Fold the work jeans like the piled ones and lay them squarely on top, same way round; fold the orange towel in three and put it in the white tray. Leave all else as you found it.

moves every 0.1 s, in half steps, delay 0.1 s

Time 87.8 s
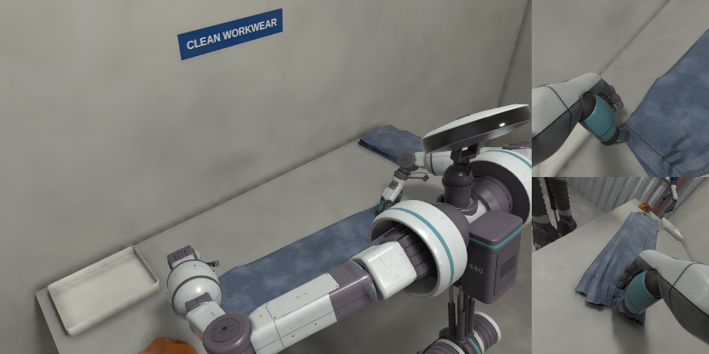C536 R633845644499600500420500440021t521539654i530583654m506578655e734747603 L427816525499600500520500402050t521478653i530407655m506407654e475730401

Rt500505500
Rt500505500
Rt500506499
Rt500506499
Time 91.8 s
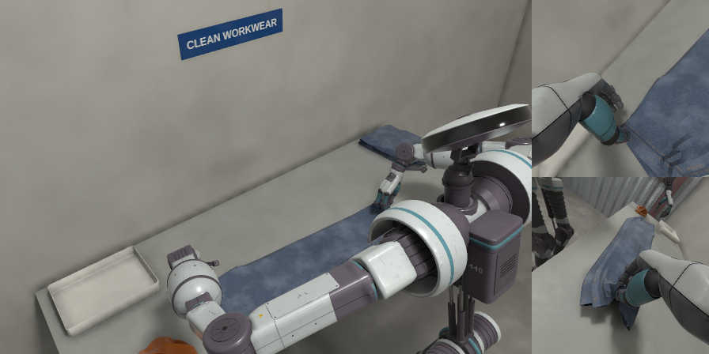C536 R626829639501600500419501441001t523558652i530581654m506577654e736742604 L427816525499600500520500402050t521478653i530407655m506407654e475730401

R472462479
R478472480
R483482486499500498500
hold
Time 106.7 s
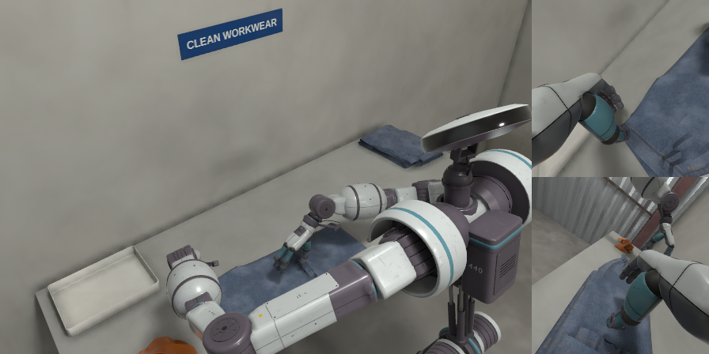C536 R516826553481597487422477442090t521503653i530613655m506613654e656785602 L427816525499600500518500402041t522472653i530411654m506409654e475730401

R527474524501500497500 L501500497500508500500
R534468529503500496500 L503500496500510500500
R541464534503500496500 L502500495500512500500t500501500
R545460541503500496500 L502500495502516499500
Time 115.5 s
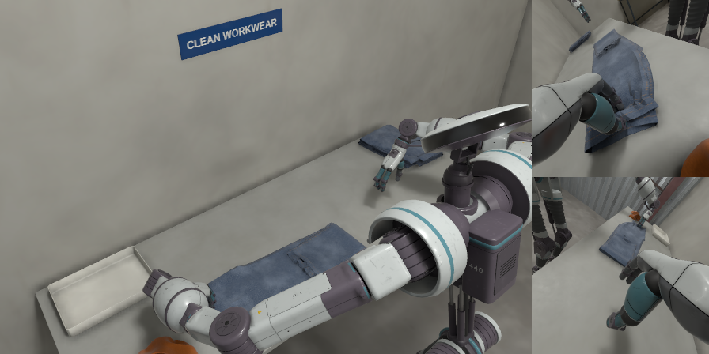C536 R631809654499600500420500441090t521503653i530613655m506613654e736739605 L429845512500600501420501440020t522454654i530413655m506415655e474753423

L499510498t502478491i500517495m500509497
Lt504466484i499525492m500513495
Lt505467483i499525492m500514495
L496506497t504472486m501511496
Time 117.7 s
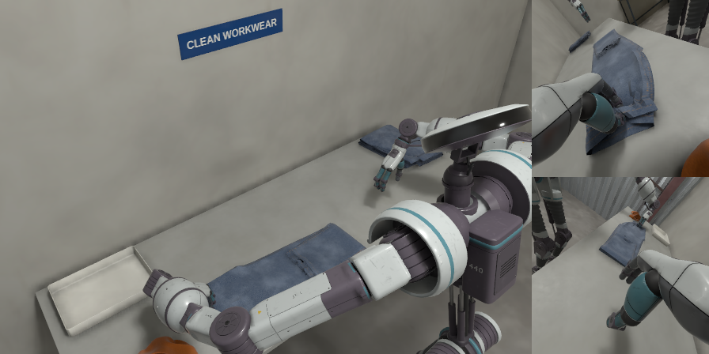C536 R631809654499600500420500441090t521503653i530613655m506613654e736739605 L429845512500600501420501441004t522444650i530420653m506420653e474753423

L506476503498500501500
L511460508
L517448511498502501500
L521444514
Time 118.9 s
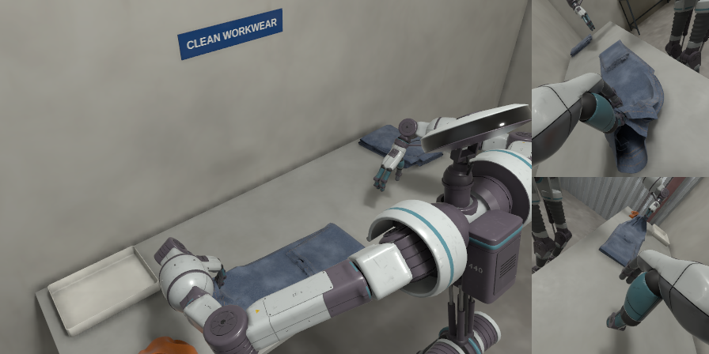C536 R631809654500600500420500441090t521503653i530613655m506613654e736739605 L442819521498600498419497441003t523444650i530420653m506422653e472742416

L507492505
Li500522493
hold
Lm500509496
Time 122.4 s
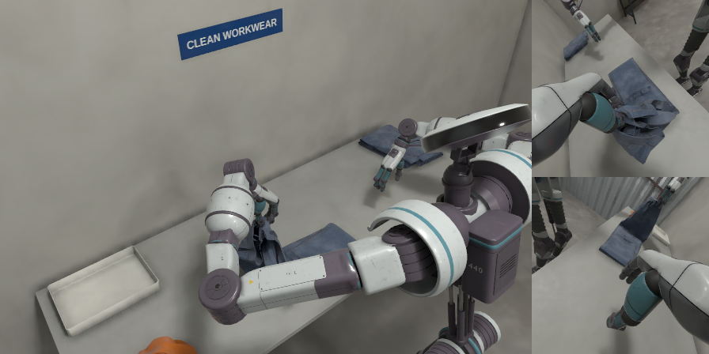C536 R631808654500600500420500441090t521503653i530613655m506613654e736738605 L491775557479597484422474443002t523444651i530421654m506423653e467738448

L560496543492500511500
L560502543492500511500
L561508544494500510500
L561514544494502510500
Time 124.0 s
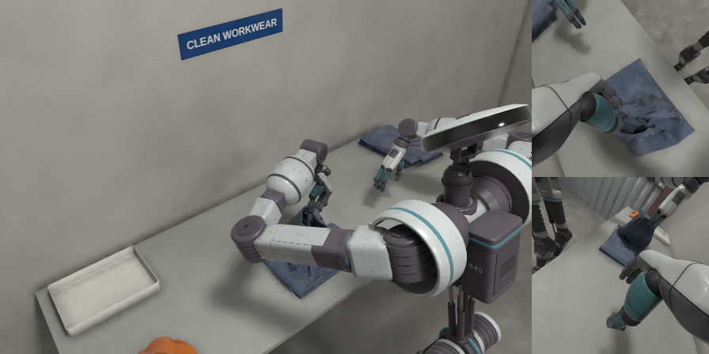C536 R631809654500600500420500441090t521503653i530613655m506613654e736739605 L539793592454582466434443452002t523444651i530421654m506423653e487748509

L550546537496500509500
L549550535496502509500
L548552533497502506500
L545554532497500506500
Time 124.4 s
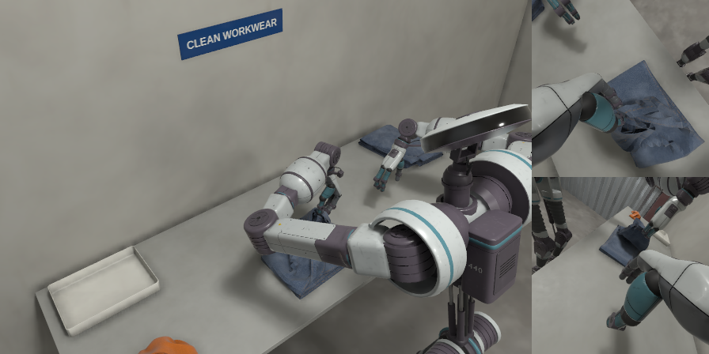C536 R631809654500600500420500441090t521503653i530613655m506613654e736739605 L548803599449577462437437454002t523444651i530421654m506424653e497751520

L542554532497500506500
L540550528497502506500
L537548526498502505500e541510533
L532544521499500503500
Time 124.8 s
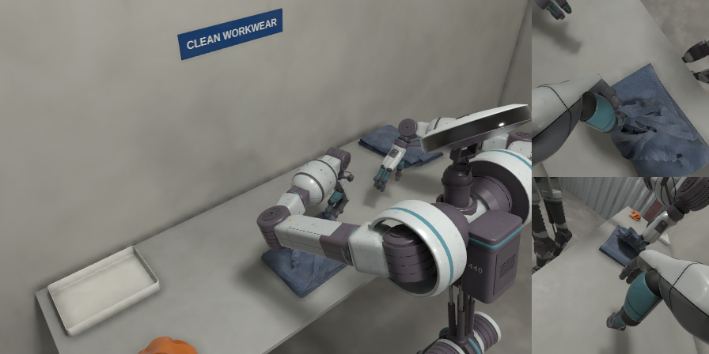C536 R631809654500600500420500441090t521503653i530613655m506613654e736739605 L557814605446574460440432457002t523444651i530421654m506424653e506755528

L527540520499500503500
L526540518
L523536517499500503500
L519532515
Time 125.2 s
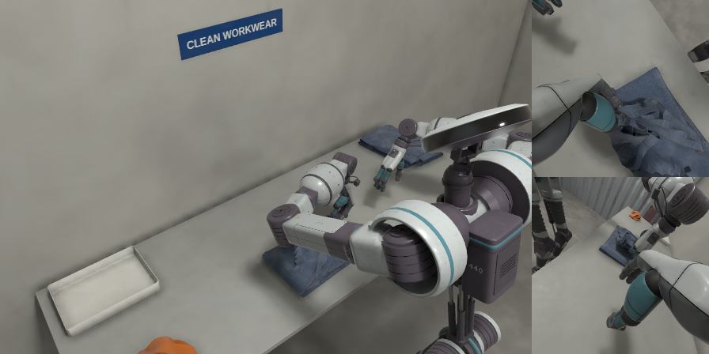C536 R631809654500600500420500441090t521503653i530613655m506613654e736739605 L562823609444572459442431457002t523444651i530421654m506424652e513758533

L517530511
L515526510501502502500
L512520509
L511516508
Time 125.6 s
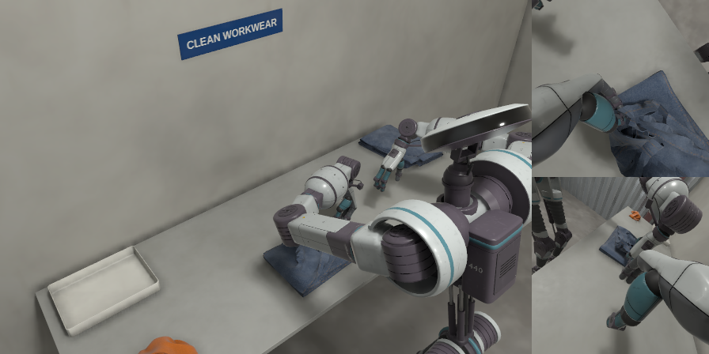C536 R631809654500600500420500441090t521503653i530613655m506613654e736738605 L565829612443571459443430458002t523444651i530421654m506424652e518760535

L509514504500500500500
L505510504
L504506503
L503502501500500500500
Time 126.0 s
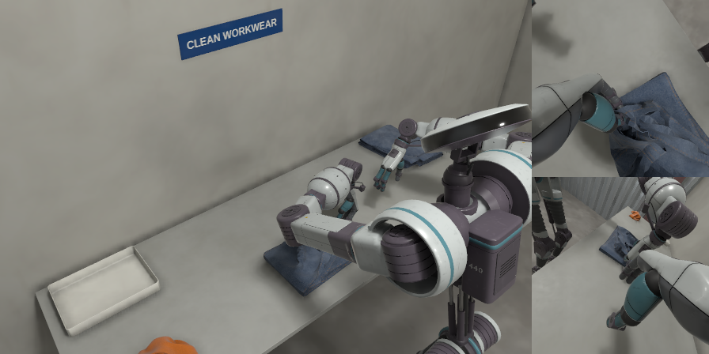C536 R631809654500600500420500441090t521503653i530613655m506613654e736739605 L567832613443571458443429458002t523444651i530421654m506424652e519761535

hold
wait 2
L501498502t503473486i500520493
L501496502t501490495i500510497m500499500
L504494503t499519501i500493500m500487501
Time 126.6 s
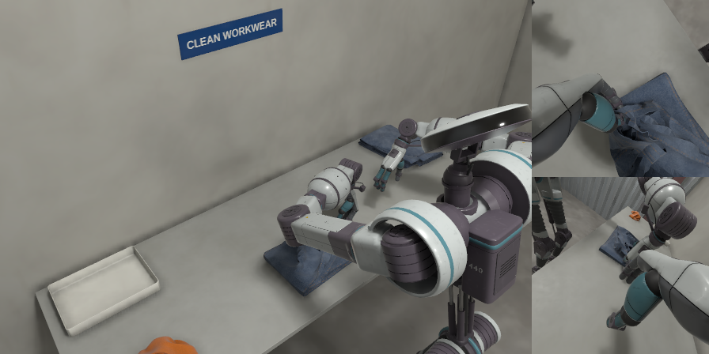C536 R631809654500600500420500441090t521503653i530613655m506613654e736739605 L567832613443571458443429458002t523445651i530421654m506424653e520761536

L504494503t498534502i500484501m500481502
L504494503t499536502i500482501m500483501
L501494502t500522501m500492501
Lt500507500i500497500
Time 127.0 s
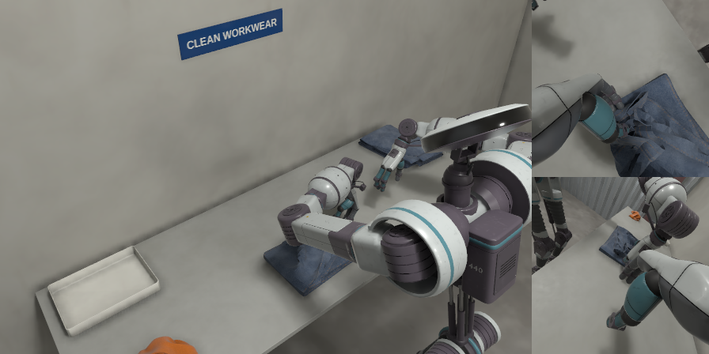C536 R631809654500600500420500441090t521503653i530613655m506613654e736738605 L568831613443571458443429458047t521474653i530407655m506406654e520761536

L503496501t500499500
L507500505i500501500
L515502510
L519500515
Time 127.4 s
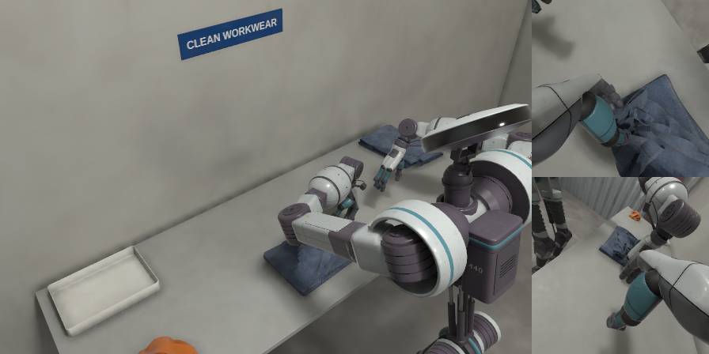C536 R631809654500600500420500441090t521503653i530613655m506613654e736738605 L569830614443571458443430458056t522480653i530403655m506404655e522761537

L522490515
L519480515
L515472510
L506462506503500494500e488482502
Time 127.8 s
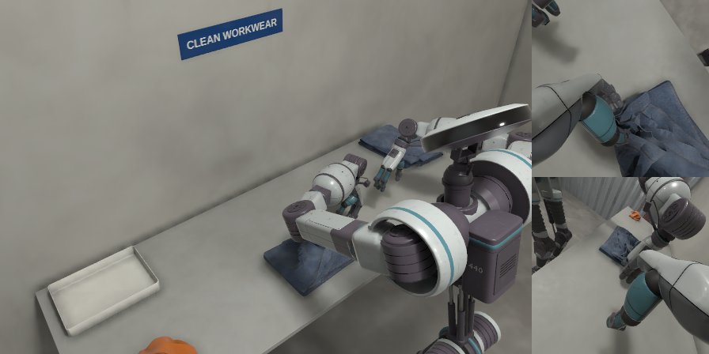C536 R631809654500600500420500441090t521503653i530613655m506613654e736738605 L573828617443571458443429458055t522480653i530404655m506404655e525760540

L501450502508500489500
L497440499513500482500
L499438498514500479500
L496442497514500479500
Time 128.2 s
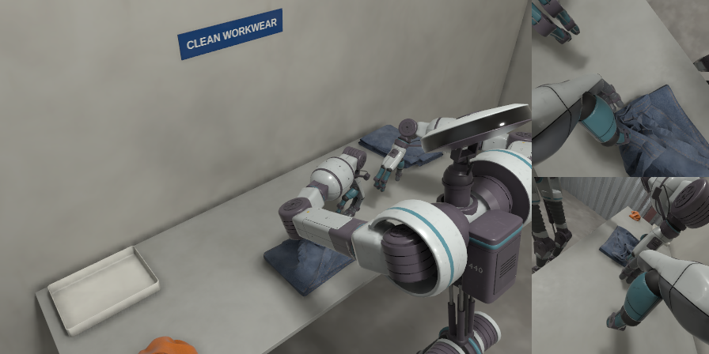C536 R631809654499600500420500441090t521503653i530613655m506613654e736739605 L574819618448577463438436455055t522480653i530404655m506404655e520757538

L497448499515500481500
L495458498514498483500
L493466495511498487500
L488472491509498488500
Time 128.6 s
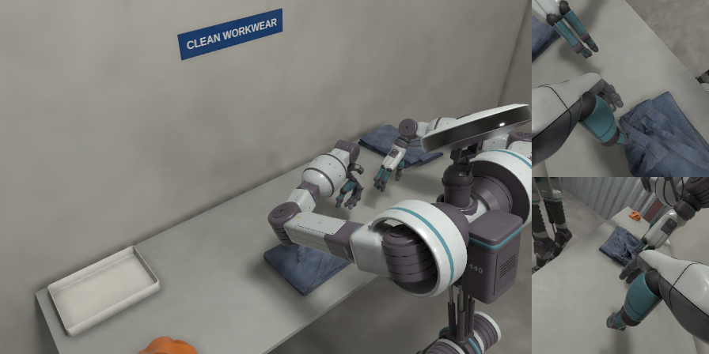C536 R631809654499600500420500441090t521503653i530613655m506613654e736739605 L574808618460587471430451448055t522480653i530404655m506404655e512757532

L483472489509496488500
L474474485509494488500
L470474482509494488500e458500457
L463476479510494490500
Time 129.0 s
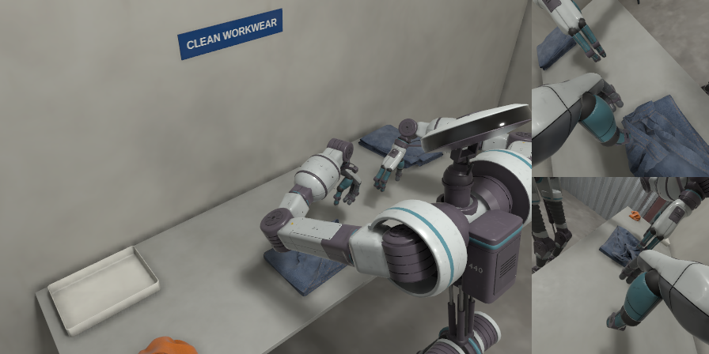C536 R631809654499600500420500441090t521503653i530613655m506613654e736739605 L570802616469593478427462443055t522480653i530404655m506404655e503758523

L460476476510492490500
L455478472510492490500
L450480470509492491500
L445482466509490491500
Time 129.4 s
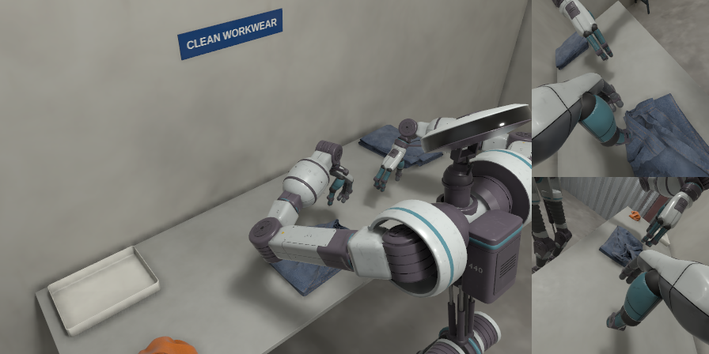C536 R631809654499600500420500441090t521503653i530613655m506613654e736739605 L563798611476596483428471437055t522480653i530404655m506404655e496759514

L441484464509488491500
L436484462509488491500
L432486459507488492500
L431488458507486492500
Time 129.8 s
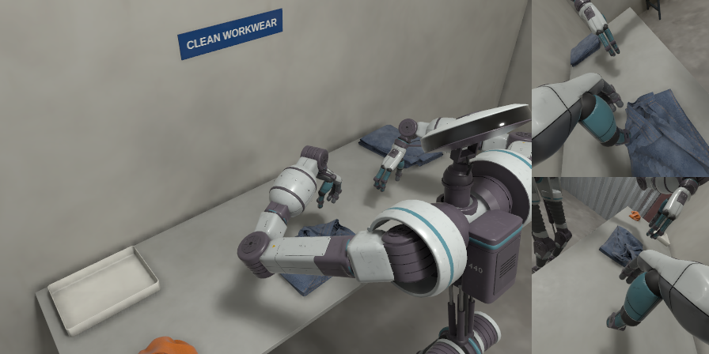C536 R631809654499600500420500441090t521503653i530613655m506613654e736739605 L551794604484598489432480430055t522480653i530404655m506404655e487760499

L430492456506486494500
L432494459506488494500
L439494463504488495500e473490430
L446496468503490496500
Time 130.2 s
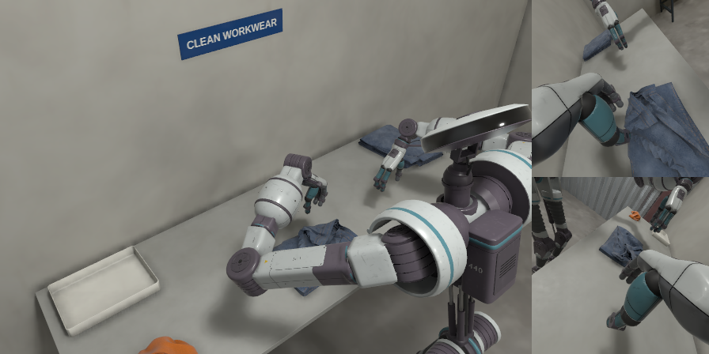C536 R631809654499600500420500441090t521503653i530613655m506613654e736739605 L537792596490599493438488423055t522480653i530404655m506404655e480761482

L453498473504490498500
L463502477502492499500
L472500481502494499500
L480498488
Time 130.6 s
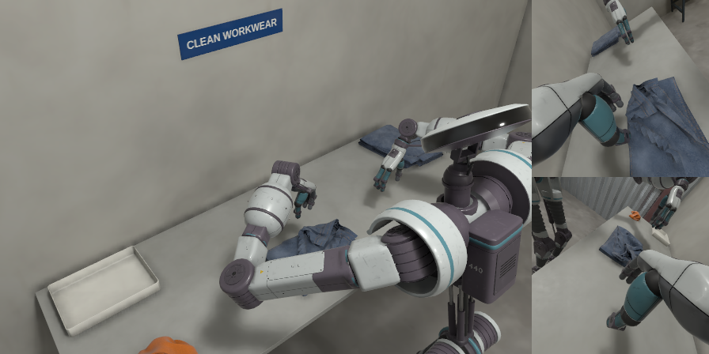C536 R631809654500600500420500441090t521503653i530613655m506613654e736738605 L527791589492600494444491418055t522480653i530404655m506404655e476759469

L487500493500498500500
L494500497
L497500499
hold
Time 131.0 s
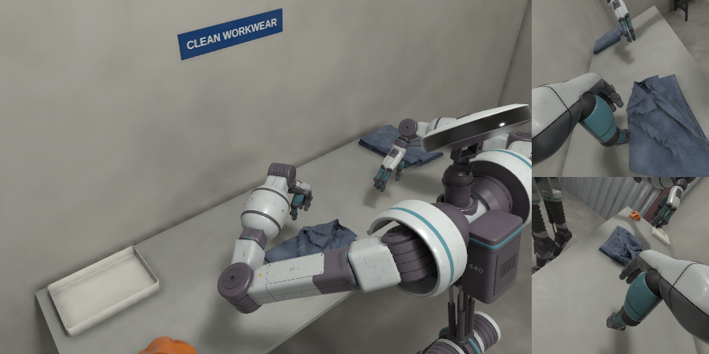C536 R631809654500600500420500441090t521503653i530613655m506613654e736738605 L524791588492600495445491417055t522480653i530404655m506404655e476759467

hold
R495500496500502500500t500504500i500497500m500497500
R488500491499504503500t500507500i500493500m500493500
R476500486497510504500t500510500i500490500m500490500
R465500478497514506500t500511500i500489500m500489500
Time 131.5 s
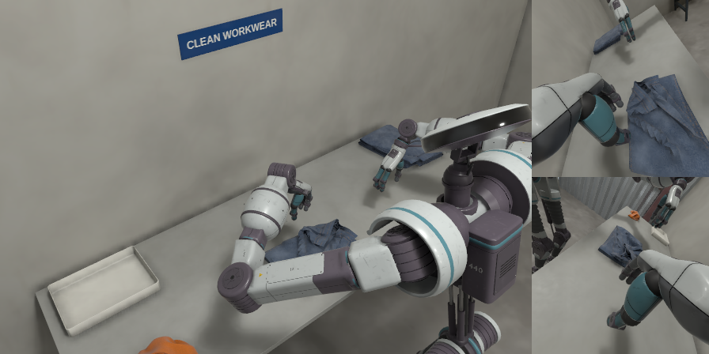C536 R629809652499600500418499442080t521508653i530608655m506608655e736739605 L524791588492600495445491417055t522480653i530404655m506404655e476759467

R452500469496520509500t500503500i500498500m500499500
R441500462495524512500t501515499i500491499m500495499
R432498455496528514500t500500499i500498500m500497500
R426500452494528515500t500501500i500498500m500496500
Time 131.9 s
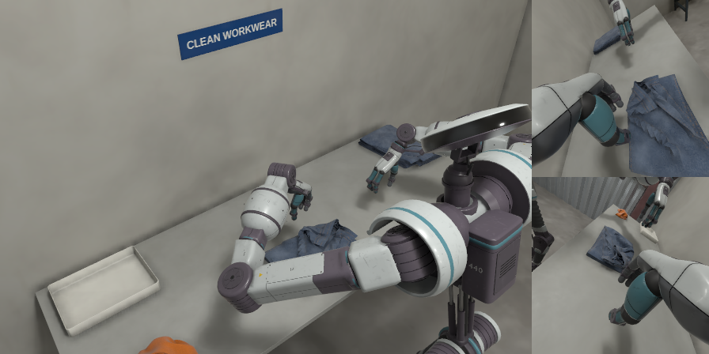C536 R618809646492600497411492456059t522520653i530598654m506601654e737741604 L524791588492600494445491417055t522480653i530404655m506404655e476759467

R425500450495530516500e504506495
R425502450495530516500e503506496
R426498452495530516500e501508497
R424498453496528518500
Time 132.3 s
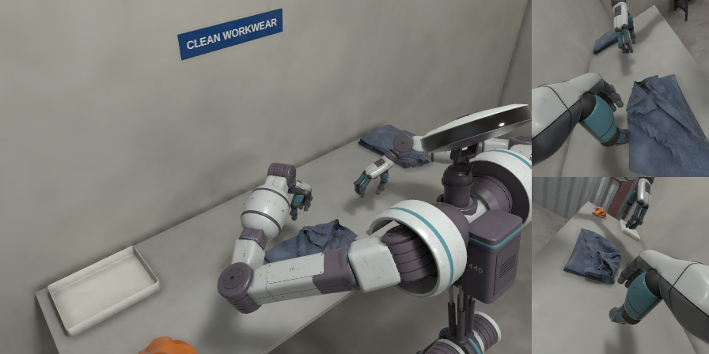C536 R604809637484599497405483473061t521517653i530598654m506599654e737742603 L524791588492600494445491417055t522480653i530404655m506404655e476759467

R424502453498528517500
R427502453497528515500
R427506453497526515500
R427510453500526516500
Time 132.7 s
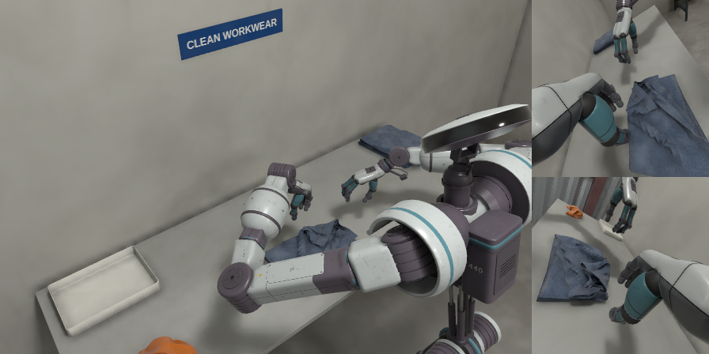C536 R586809627472596499404472496061t521517653i530598654m506599654e733747604 L524791588492600494445491417055t522480653i530404655m506404655e476759467

R429522452502526517500
R428530455502524517500
R432538459502522517500
R438540465503522514500
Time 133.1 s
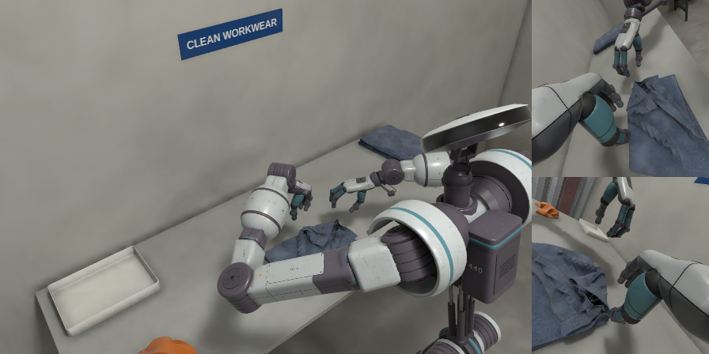C536 R572813618463593504408463510061t521517653i530598654m506599654e729758602 L524791588492600494445491417055t522480653i530404655m506404655e476759467

R450538470504520511500
R460532476505516509500
R473522483506512506500
R484514491505508504500
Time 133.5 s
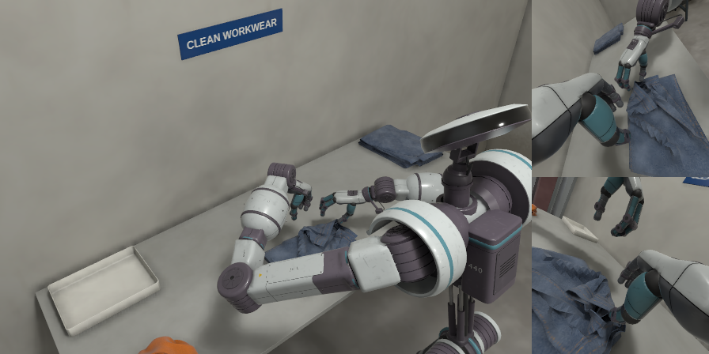C536 R561820612456589510413455521061t521517653i530598654m506599654e721780591 L524791588492600495445491417055t522480653i530404655m506404655e476759467

R492508498
hold
hold
hold
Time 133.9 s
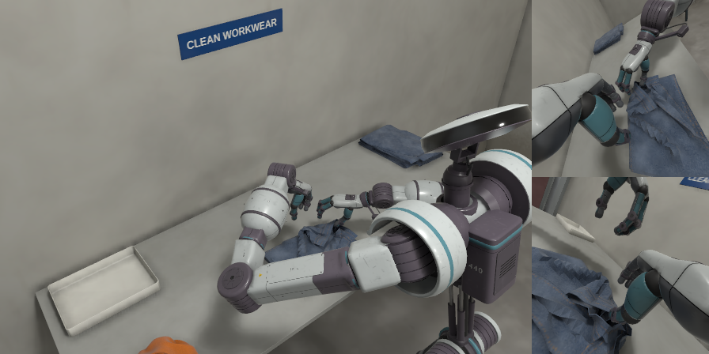C536 R559822611455588513415453523061t521517653i530598654m506599654e719787587 L524791588492600495445491417055t522480653i530404655m506404655e476759467

R499506498
R499512498
R497520499
R496526500
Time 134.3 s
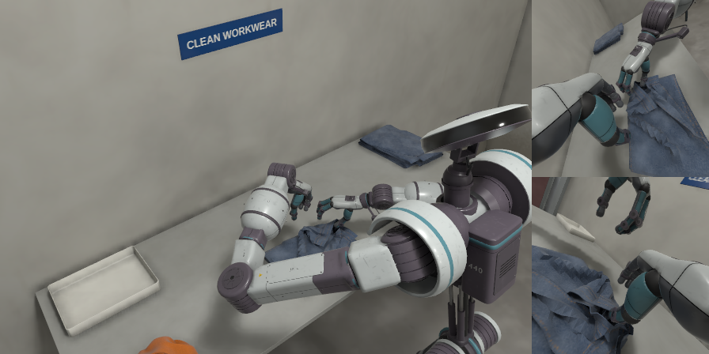C536 R558824611455588513415453523061t521517653i530598654m506599654e719788586 L524791588492600495445491417055t522480653i530404655m506404655e476759467

R494528501
R492526502
R488524502
R484524504
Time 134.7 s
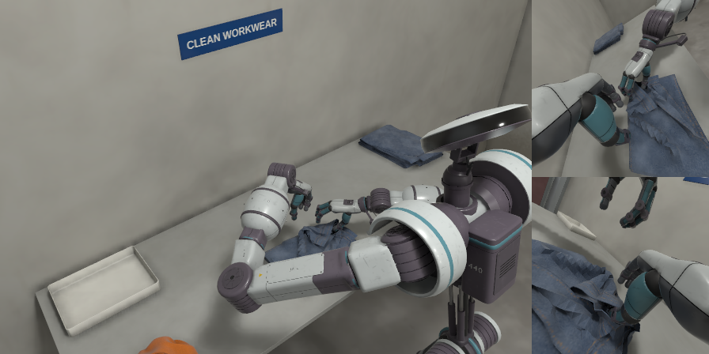C536 R556830611455588513415453523061t521517653i530598654m506599654e717790585 L524791588492600495445491417055t522480653i530404655m506404655e476759467

R486518503
R490512503
R494506501
R498502501
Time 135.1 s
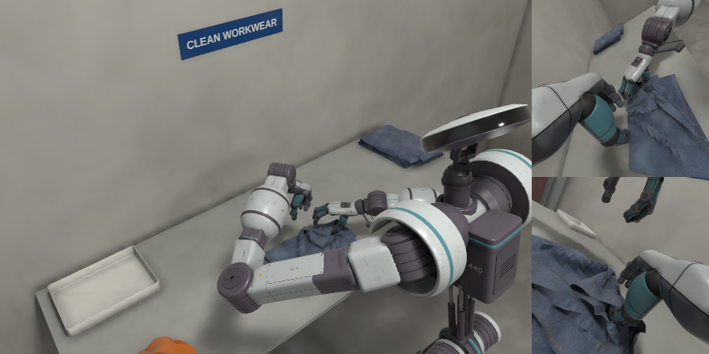C536 R554833612455588513415453523061t521517653i530598654m506599654e714792585 L524791588492600495445491417055t522480653i530404655m506404655e476759467

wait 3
Rt500501500i500498500m500498500
Rt500504500i500495500m500495500
hold
Rt500504500i500495500m500495500
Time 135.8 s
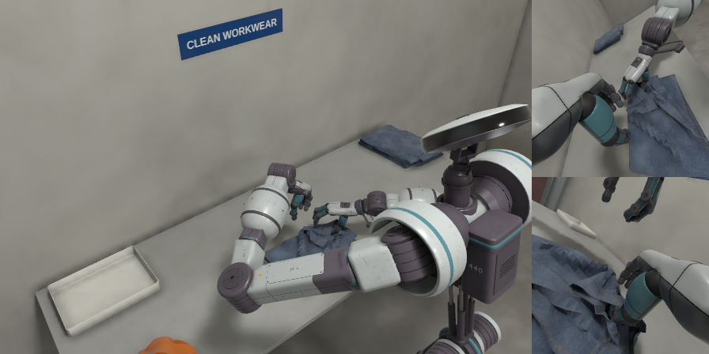C536 R554833612455588514415453523054t521520653i530594655m506594654e714792585 L524791588492600495445491417055t522480653i530404655m506404655e476759467

Rt500504500i500495500m500495500
Rt500504500i500495500m500495500
Rt500504500i500495500m500495500
Rt500504500i500495500m500495500
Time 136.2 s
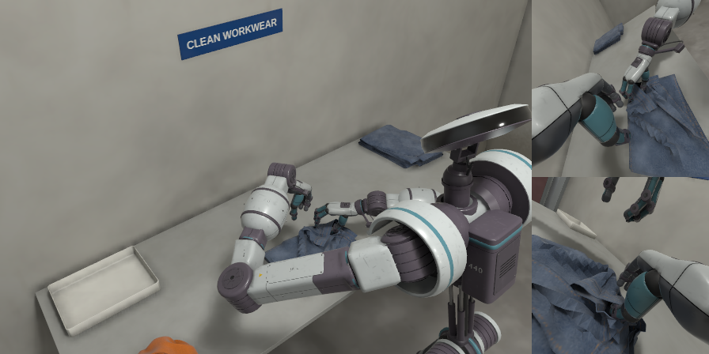C536 R554833612455588513415453523044t522524653i530588654m506588654e714792585 L524791588492600495445491417055t522480653i530404655m506404655e476759467

Rt500504500i500495500m500495500
Rt500505500i500495500m500495500
Rt500505500i500495500m500495500
Rt500505500i500495500m500495500
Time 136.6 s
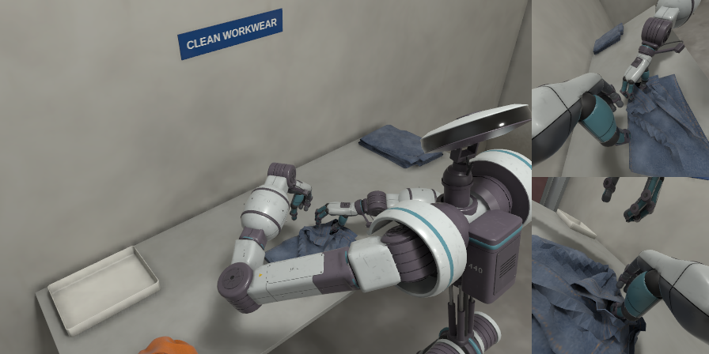C536 R554833612455588514415453523034t522528653i530583655m506583654e714792585 L524791588492600495445491417055t522480653i530404655m506404655e476759467

Rt500505500i500495500m500495500
Rt500505500i500495500m500495500
Rt500505500i500495500m500495500
Rt499505500i500495500m500495500
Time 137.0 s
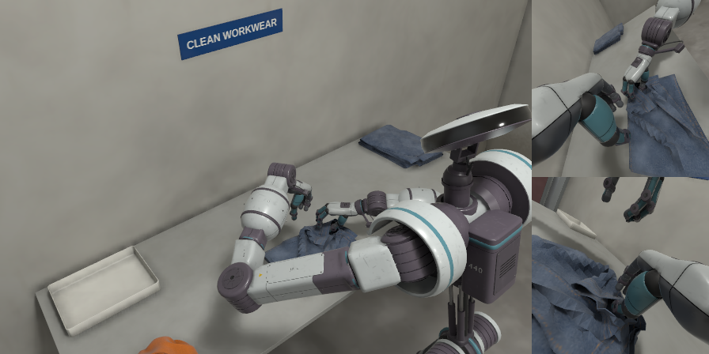C536 R554833612455588514415453523022t522534654i530576655m506576654e714792585 L524791588492600495445491417055t522480653i530404655m506404655e476759467

Rt499506500i500495500m500495500
Rt500506500i500495500m500495500
Rt500506500i500495500m500495500
Rt500506500i500494500m500495500
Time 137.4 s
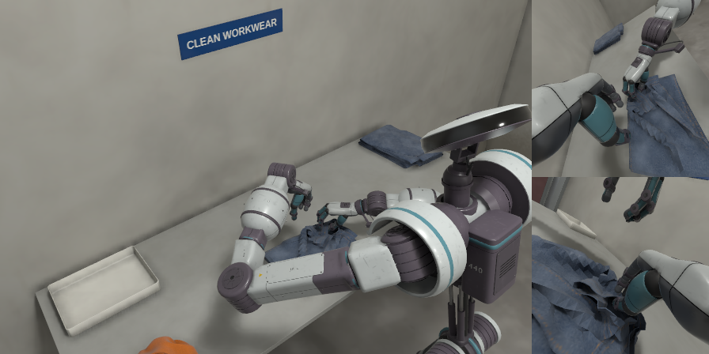C536 R554833612455588514415453523007t522542654i529570655m506569655e714792585 L524791588492600495445491417055t522480653i530404655m506404655e476759467

Rt500506500i500494500m500495500
Rt500506500i500494500m500495500
Rt500507500i500494499m500495500
Rt500508499m500495500
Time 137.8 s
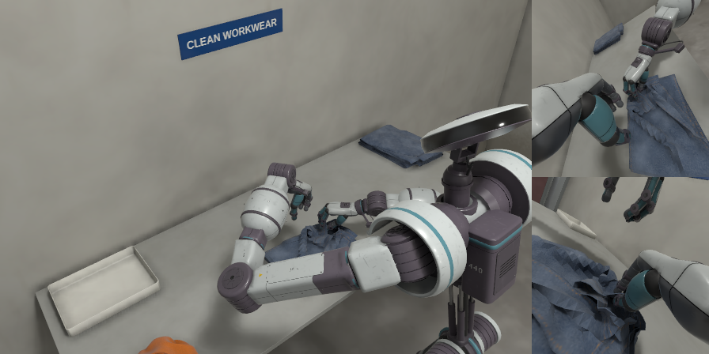C536 R554833612455588513415453523000t522545655i530565656m506564655e714792585 L524791588492600495445491417055t522480653i530404655m506404655e476759467

Rt500509497i500493497m500497498
Rt501519493i499487495m500494496
Rt502527490i499481493m500491495
Rt503529489i499480492m501490496
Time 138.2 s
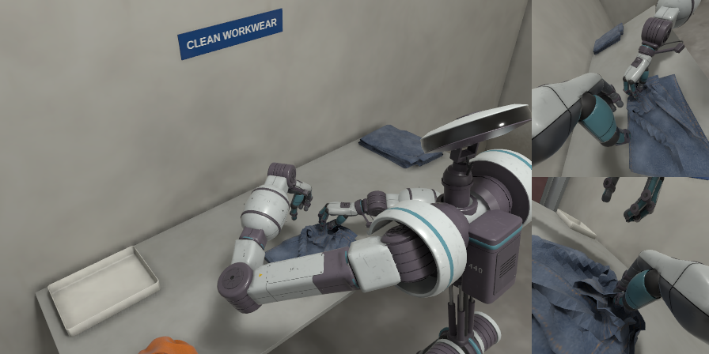C536 R554833612455588513415453523000t522547654i530564655m505562654e714792585 L524791588492600495445491417055t522480653i530404655m506404655e476759467

Rm501491496
hold
Ri493484493
hold
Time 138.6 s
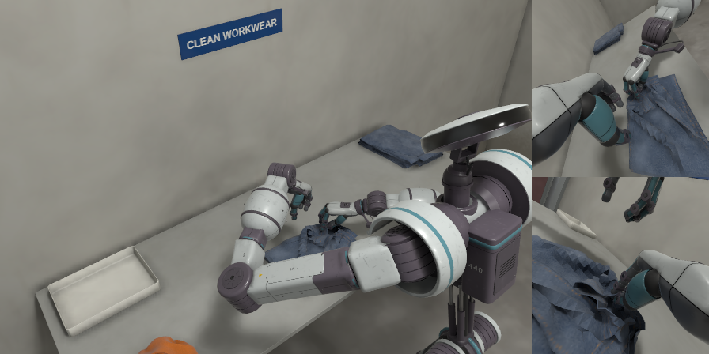C536 R554833612455588514415453523000t521548654i536561655m505562655e714792585 L524791588492600495445491417055t522480653i530404655m506404655e476759467

hold
Ri500482492
hold
hold
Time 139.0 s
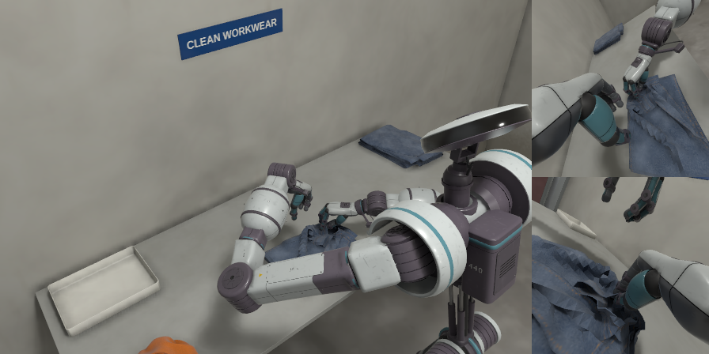C536 R554833612455588514415453523000t521549654i536560654m505562655e714792585 L524791588492600495445491417055t522480653i530404655m506404655e476759467

Ri493486494
hold
hold
Rt505527490i497484493
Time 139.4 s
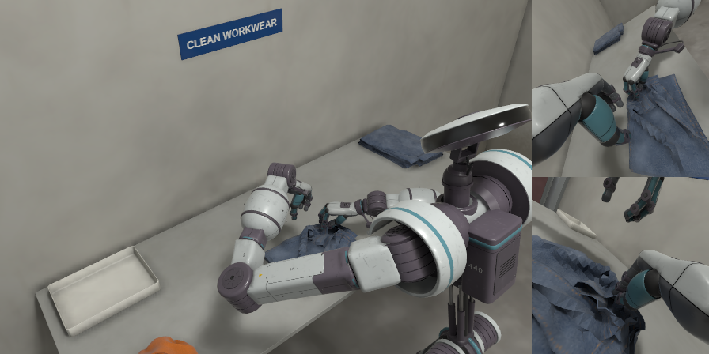C536 R554833612455588514415453523000t519549654i532561654m505563655e714792585 L524791588492600495445491417055t522480653i530404655m506404655e476759467

hold
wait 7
R500498500498498501500
R499496503498496501500
R501492506501494502500
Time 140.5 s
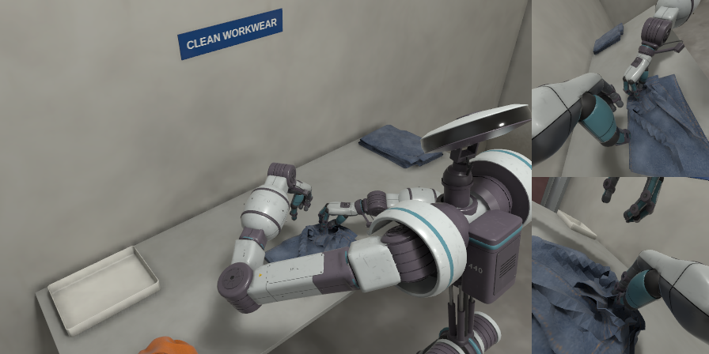C536 R554833612455588513415453523000t519549654i534560654m505563656e714791585 L524791588492600495445491417055t522480653i530404655m506404655e476759467

R503488510502490504500
R502486512500484504500
R502482517500482504500
R503484519500482504500
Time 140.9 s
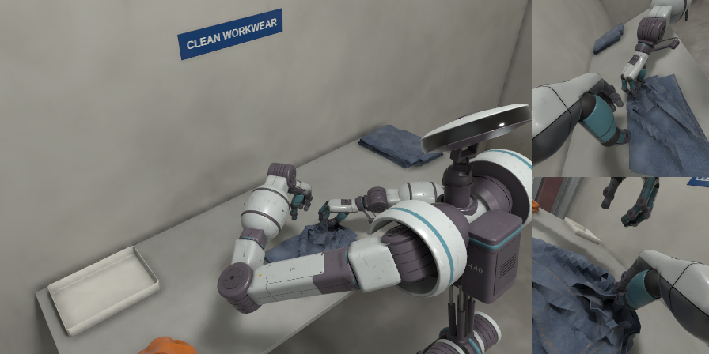C536 R554830614452587510414451515000t519549654i534560654m505563656e715784592 L524791588492600495445491417055t522480653i530404655m506404655e476759467

R503488514500482504500
R503490514498484505500
R500490512498486505500
R499496510497488504500
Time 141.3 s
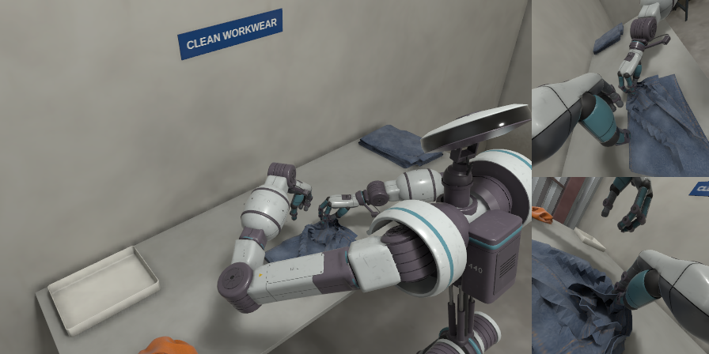C536 R554827616448585504415447505000t519549654i534560654m505563655e715768604 L524791588492600494445491417055t522480653i530404655m506404655e476759467

R502498512498490501500
R502500512498490501500
R500500509499490503500
R502498512499490503500
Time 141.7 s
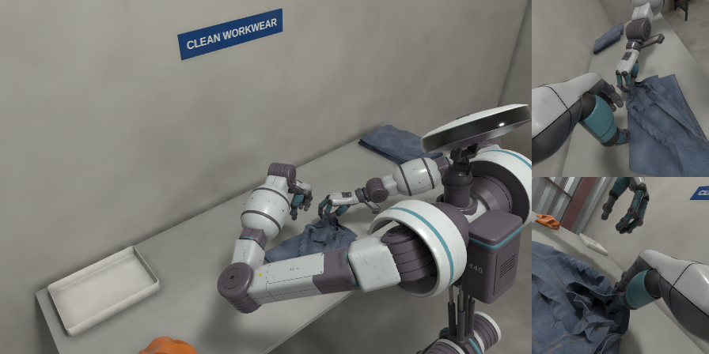C536 R554826619445584500416445499000t519549654i534560654m505563655e710751615 L524791588492600494445491417055t522480653i530404655m506404655e476759467

R504500516499488503500
R501498522499484503500
R499504523499480503500
R497504529500476504500
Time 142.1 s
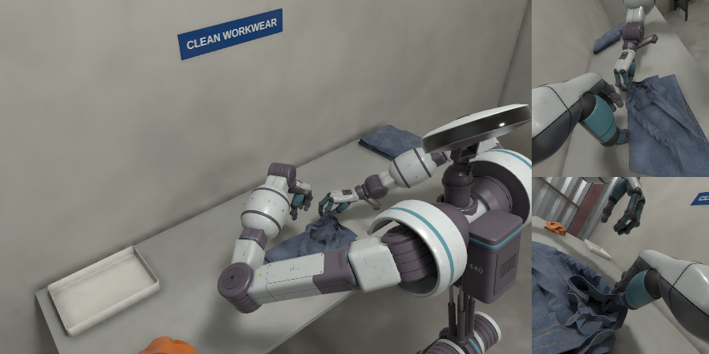C536 R555826623443582494419442489000t519549654i534560654m505563655e697731625 L524791588492600494445491417055t522480653i530404655m506404655e476759467

R497504531498474505500
R493502533497474506500
R493504533497474506500e441494509
R493506533498474505500e450514504
